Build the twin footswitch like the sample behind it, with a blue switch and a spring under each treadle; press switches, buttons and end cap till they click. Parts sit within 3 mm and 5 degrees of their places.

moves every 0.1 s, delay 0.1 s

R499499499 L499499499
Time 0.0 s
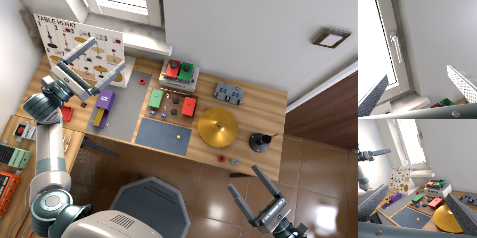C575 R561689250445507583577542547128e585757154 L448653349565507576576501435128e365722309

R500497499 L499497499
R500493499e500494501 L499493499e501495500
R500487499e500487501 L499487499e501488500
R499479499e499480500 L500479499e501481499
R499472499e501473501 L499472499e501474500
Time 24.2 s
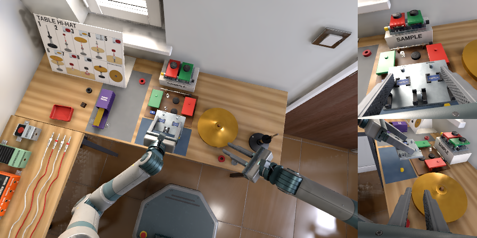C575 R557726280439560551564500577026e664660198 L493741312521559578597500474101e412730215

L467538479500499500500
L482536488
L492531495
L497521497
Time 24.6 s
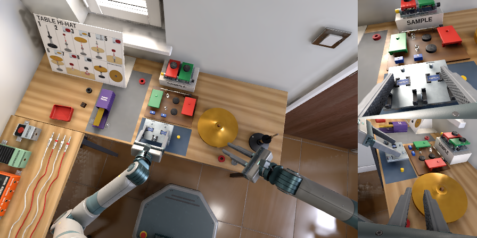C575 R557726280439560551564500577026e664660198 L480752305521559578597500475101e400726202

hold
hold
hold
hold
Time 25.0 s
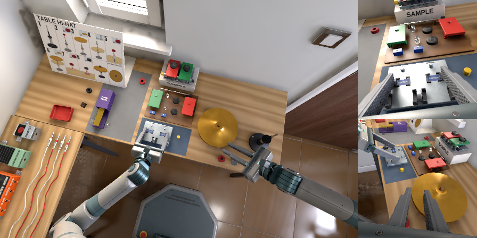C575 R557726280439560551564500577026e664660198 L479757305520559578597500475101e399726199

hold
L499498499
L499499499501500500510
L499499499501500500508
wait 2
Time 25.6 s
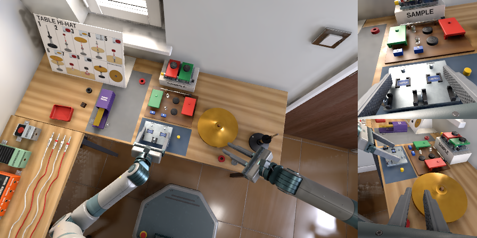C575 R557726280439560551564500577026e664660198 L479757305520559578597500475111e399726199

L500498500
L500488500
L499475503e500500511
L495467517499500500500e498498526
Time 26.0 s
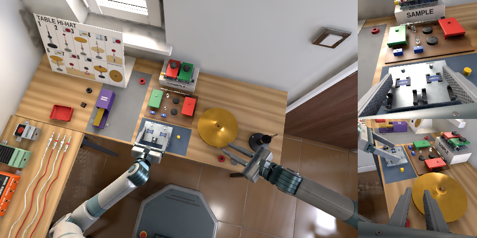C575 R557726280439560551564500577026e664660198 L479757305520559579597500475109e399726199

L491465535499499500460
L487469553499499500460
L485478563499499500460
L485490562499499500468e500490552
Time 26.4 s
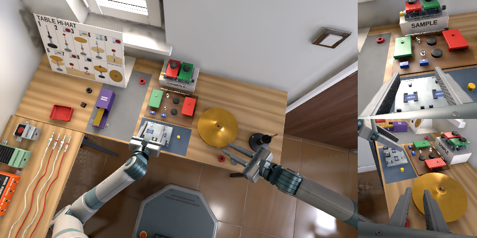C575 R557726280439560551564500577026e664660198 L478747313520559578597500476069e399725209

L487501553499499500500
L491512535
L494517519
L497515507
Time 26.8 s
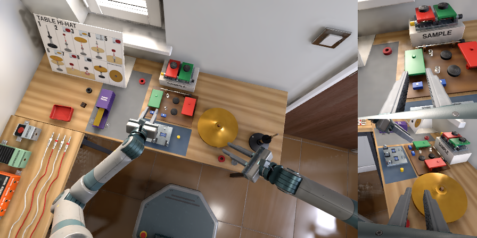C575 R557726280439560551564500577026e664660198 L474746330519560578597500477037e399723223

hold
hold
L500501499
hold
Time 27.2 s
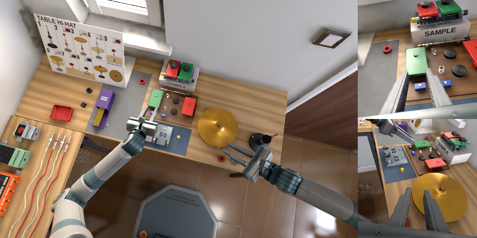C575 R557726280439560551564500577026e664660198 L473750332519560578597500477037e399723223

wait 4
L500499499
hold
hold
L500504499
L500510499500499500500
L500515498
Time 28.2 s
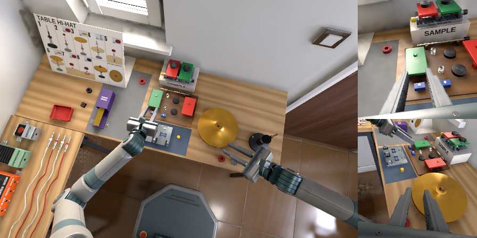C575 R557726280439560551564500577026e664660198 L474750332519560578597500477037e399723223

L500517498
L500515498
L500513498
L500508499
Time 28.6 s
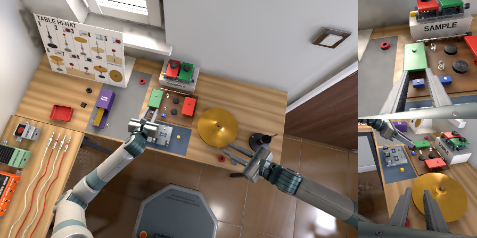C575 R557726280439560551564500577026e664660198 L474755332518560578597500478037e400724221

hold
L499502500
hold
L499500499
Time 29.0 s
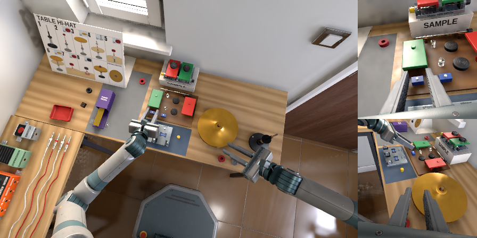C575 R557726280439560551564500577026e664660198 L474757332518560578597500478037e401724220

hold
hold
L500499499500500500463
hold
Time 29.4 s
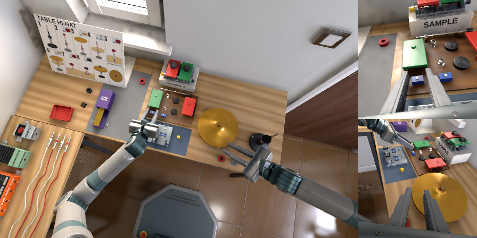C575 R557726280439560551564500577026e664660198 L474758332518560578597500478034e401724220

hold
hold
L499493500e503501501
L499482500
L499471492499500501500
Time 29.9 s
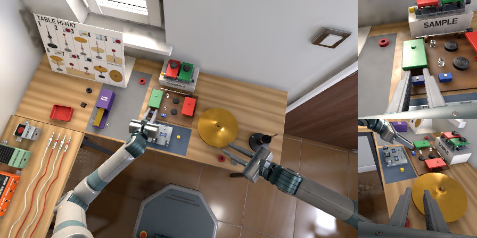C575 R557726280439560551564500577026e664660198 L474757332518560578597500478025e401724220

L498464478497500502500
L497466460495501504500
L495473445494502506500e485494488
L494485440494502506500e487497481
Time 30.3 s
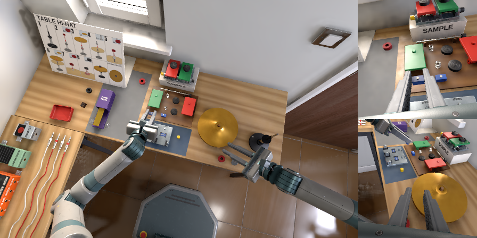C575 R557726280439560551564500577026e664660198 L473747325517563576597502477025e399723221

L495498444494502505500e490499476
L496509457495501504500
L497517473
L498517487
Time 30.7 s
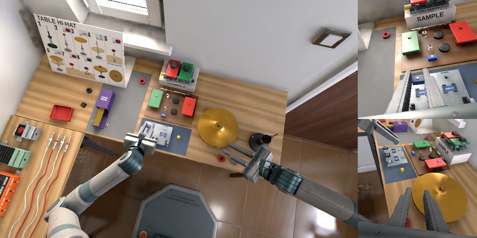C575 R557726280439560551564500577026e664660198 L472746309515568572597505475025e395722215

L499513494
hold
hold
hold
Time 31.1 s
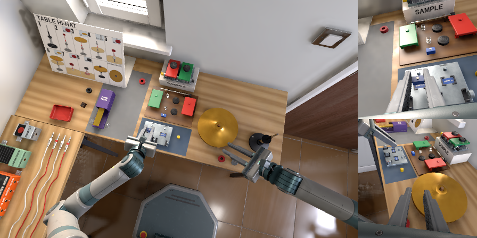C575 R557726280439560551564500577026e664660198 L472750307514569571597506475025e394722212

hold
L499500499
L499502499
L499505499
L499507499
L499509499
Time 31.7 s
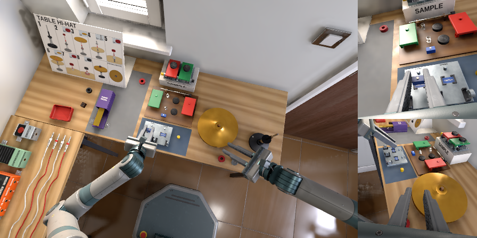C575 R557726280439560551564500577026e664660198 L471751307514569571597506475025e394722211

L500510500
L500509500
L500508500
L501505500
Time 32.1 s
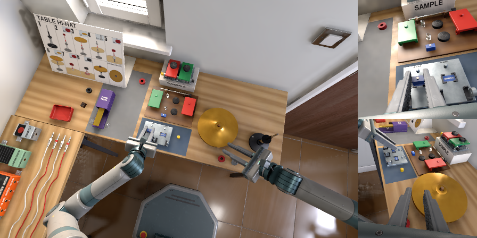C575 R557726280439560551564500577026e664660198 L471754307514569571597506475025e394723210

L502503501
L501501500503500498500
L500500500505500495500
L500501499508500493500
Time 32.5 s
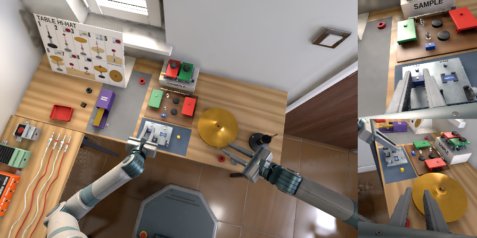C575 R557726280439560551564500577026e664660198 L472755307514568572597506475025e395723210

L499501498508500492500e494498475
L499501498507501494500
hold
hold
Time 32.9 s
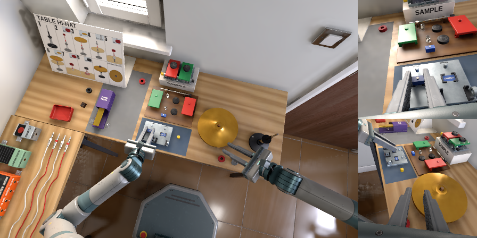C575 R557726280439560551564500577026e664660198 L472756307519561577597500475025e393722203

hold
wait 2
L499506499
L499510499
L499515499
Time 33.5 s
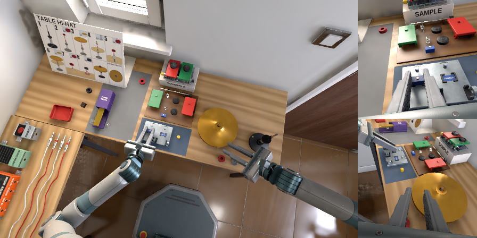C575 R557726280439560551564500577026e664660198 L472756307520560577597500475025e392722202

L499520499
L499521499
L500519499
L499512499
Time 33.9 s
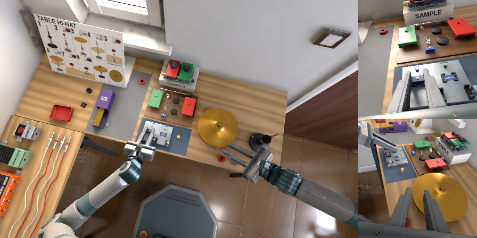C575 R557726279439560551564500577026e664660198 L471756307521557579597500475025e392722200

L499505499
L499500499e501501507
L500497499e502501506
L500496499e502501505
